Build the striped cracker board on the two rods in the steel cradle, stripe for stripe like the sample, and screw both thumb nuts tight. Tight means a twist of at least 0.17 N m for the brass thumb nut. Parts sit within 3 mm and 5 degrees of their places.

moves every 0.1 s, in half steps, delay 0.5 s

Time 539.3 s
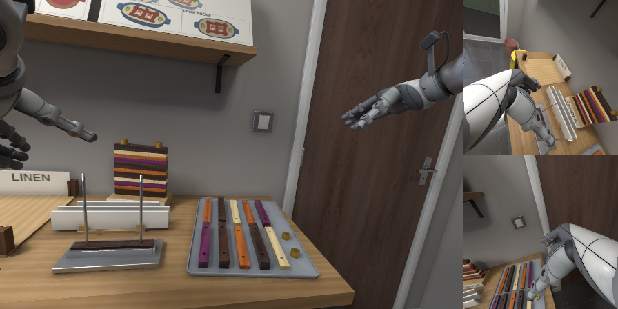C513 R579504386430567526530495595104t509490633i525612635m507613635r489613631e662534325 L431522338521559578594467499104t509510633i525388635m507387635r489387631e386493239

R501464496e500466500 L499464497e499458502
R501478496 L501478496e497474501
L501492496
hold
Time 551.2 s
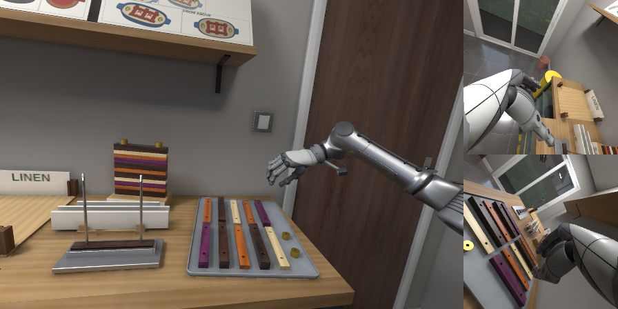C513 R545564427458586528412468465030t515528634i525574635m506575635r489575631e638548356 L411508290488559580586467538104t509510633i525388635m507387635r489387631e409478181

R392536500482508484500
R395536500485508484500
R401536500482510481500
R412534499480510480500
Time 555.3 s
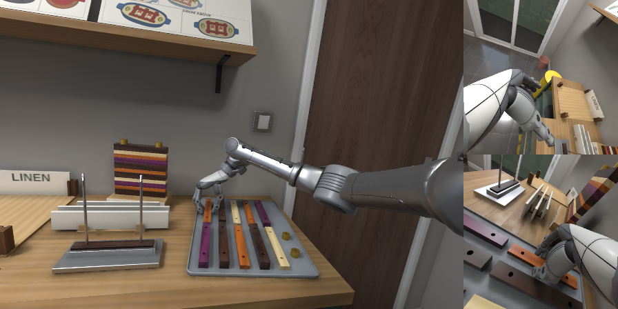C513 R489595428501599488400500493021t515530634i525568635m506567635r489567631e575548377 L410508289488559580586467538104t509510633i525388635m507387635r489387631e409478181

Rt502527490i499484495m499494498r500495498
R503496497t502525491i498486495m499495498
R503470497t502523492i498487495r500496499
R503440494500502500500t501521493m500496499
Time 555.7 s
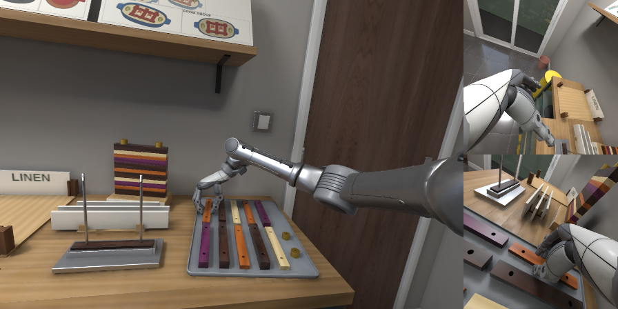C513 R490595428501599488400500493018t516533633i524567635m507568634r489567631e576548377 L410508289488559580586467538104t509510633i525388635m507387635r489387631e409478181

R503416481500516503500t501520494i499488496r500497499
R507412468500530503500t501520494r500496499
R505418461499536501500t501520493
R495428458499538501500t501520493
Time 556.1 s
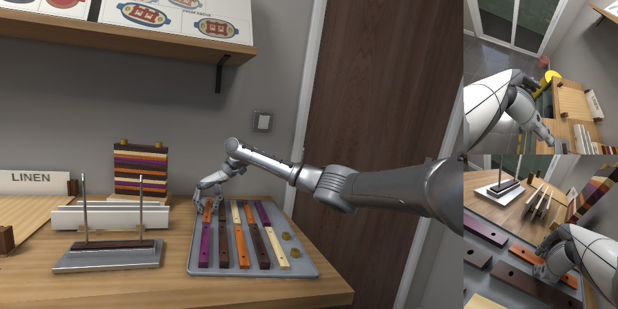C513 R490595428501599488400500493019t516533634i524567635m506568634r489567631e576548377 L410508290488559580586467538104t509510633i525388635m507387635r489387631e409478181

R483432450499538501500t501520493
R473430441499538501500t501521493
R465428431499536501500t501522493i499487496
R459428426500534503500t501522493r500495498
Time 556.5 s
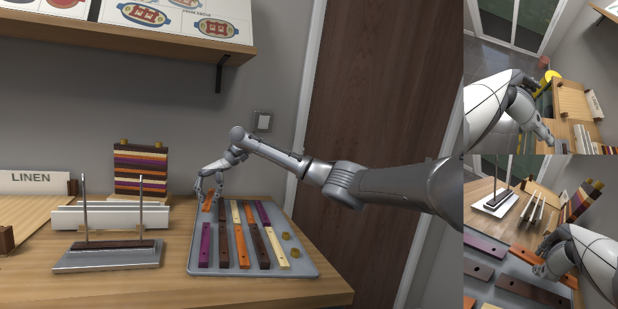C513 R490581425499599488400499504019t516532634i525567635m506568635r489567631e583545378 L410508290488559580586467537104t509510633i525388635m507387635r489387631e409478181

R455428425500532503500t501522493
R455432425499534501500t501521493
R453436426499536501500t501521493i498488496r500496499
R450440426499538501500t501521493
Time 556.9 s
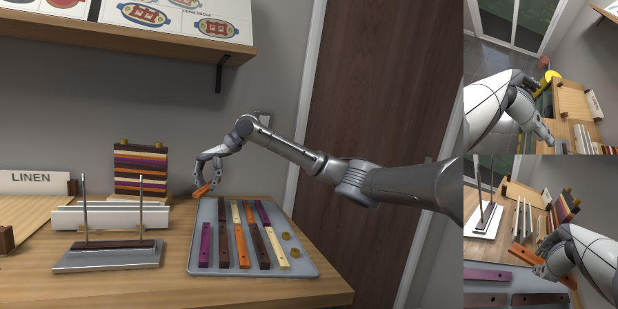C513 R487566416495599489405498531019t516532634i525567635m506568635r489567632e590544378 L410508290488559580586467538104t509510633i525388635m507387635r489387631e409478181

R446444431499538501500t501521493
R442452432500538500500t501520493
R435462434500538500500t501520493
R430472437500536500500t501520493e396466488
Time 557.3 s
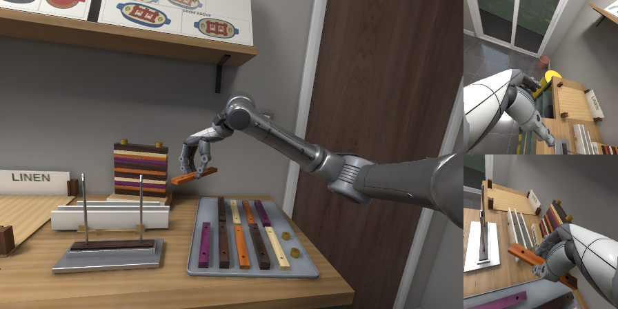C513 R478552401490599491416497554019t516532634i525567635m506568635r489567631e583542380 L410508289488559580586467538104t509510633i525388635m507387635r489387631e409478181

R424482441500536503500t501521493e407444490
R420490445501538501500t501521493e413422489
R418496445500538503500t501521493m500496498e411416482
R419500449500536503500t501521493r500495498e409420473
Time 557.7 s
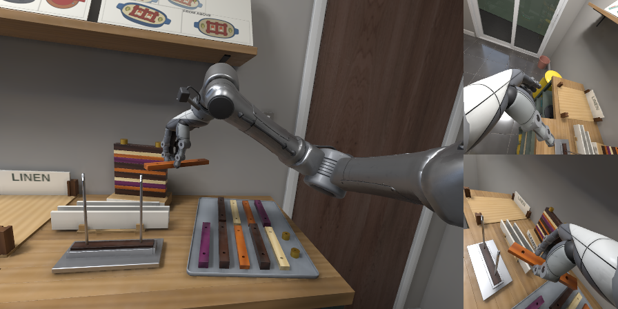C513 R465540385487599494436496577019t516532634i525567635m506568635r489567632e560538379 L410508289488559580586467538104t509510633i525388635m507387635r489387631e409478181

R441510464500526503500t501521493e438444477
R468518479500514500500t501521493e469464486
R491518492499506501500t501522493r500496499e488482495
R498510496499504501500t501522493e494486497
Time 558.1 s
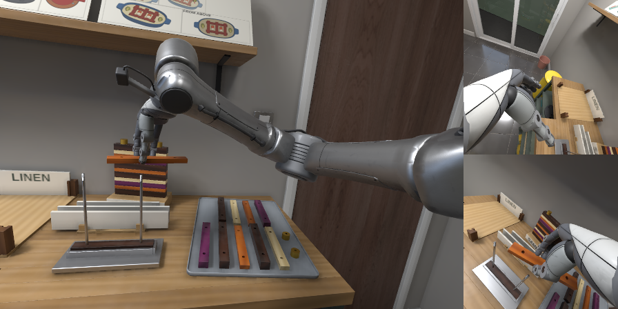C513 R448537373485599498459495591019t516532634i525567635m506568635r489567632e541523376 L410508289488559580586467538104t509510633i525388635m507387635r489387631e409478181

Rt501522493
R500500497t501522493
Rt501521493
R501500499t501521493
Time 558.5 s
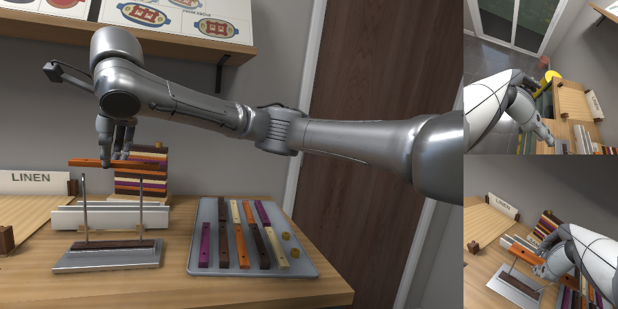C513 R436540366484599501475495597019t516532634i525567635m507568634r489566631e532514373 L410508289488559580586467538104t509510633i525388635m507387635r489387631e409478181

Rt500521493
Rt500521493r500495498
Rt500521493
Rt500521493
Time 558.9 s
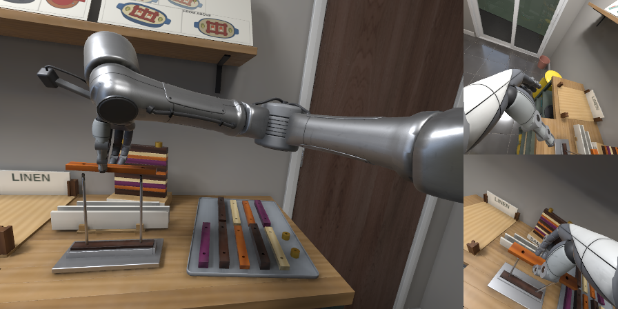C513 R436541366483599501476495597019t516532634i525567635m507568634r489567632e532513373 L410508289488559580586467538104t509510633i525388635m507387635r489387631e409478181

Rt500521493r500496499
Rt500521493
R504498501t500521493
R506498503t500521493
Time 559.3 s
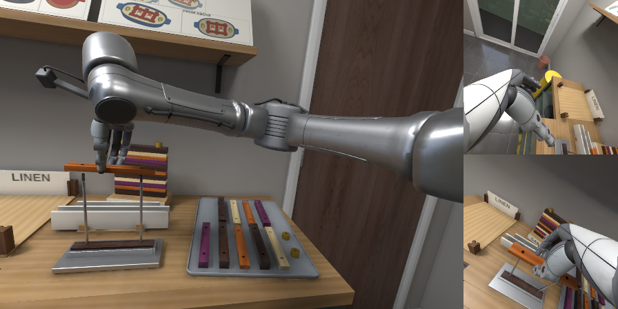C513 R436541366483599501476495597019t516532634i525567635m507568634r489567631e532513373 L410508289488559580586467538104t509510633i525388635m507387635r489387631e409478181

Rt500521493
Rt500521493
Rt500521493
Rt500521493
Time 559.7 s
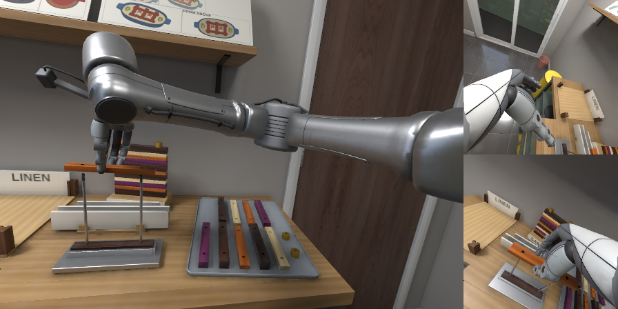C513 R436541366483599501476495597019t516532634i525567635m507568634r489567631e532513373 L410508289488559580586467538104t509510633i525388635m507387635r489387631e409478181

R503500500t500521493
R500500500501502501500t500521493r500495498
R500502500t500521493
R500500500500502500500t500521493
R501500501500502500500t500521493
Rt500521493r500496499
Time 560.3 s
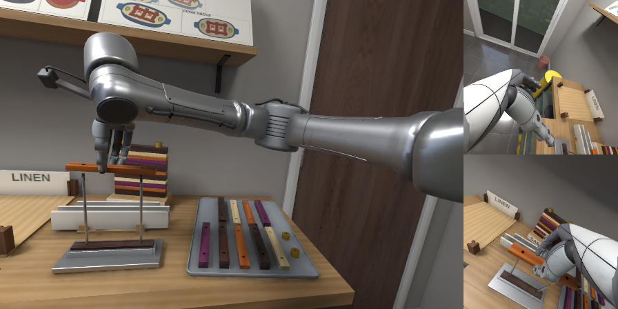C513 R436541366483599501476495597019t516532634i525567635m507568634r489567631e532513373 L410508289488559580586467538104t509510633i525388635m507387635r489387631e409478181

Rt500521493
Rt500521493i498487495
Rt500521493
Rt500521494
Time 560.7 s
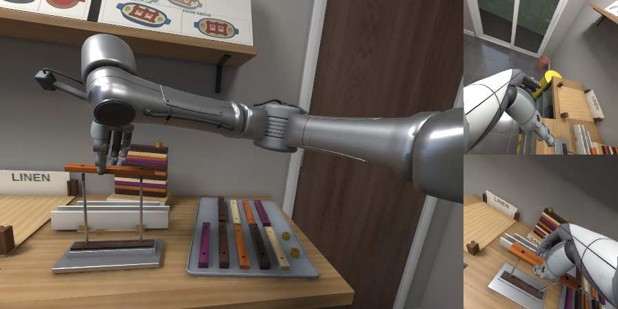C513 R435542366483599501478495597019t516532634i525567635m507568634r489566631e531514373 L410508289488559580586467538104t509510633i525388635m507387635r489387631e409478181

Rt500522493r501495498
Rt500523493
R503500500t500523493
R503502500t500522493r500496499
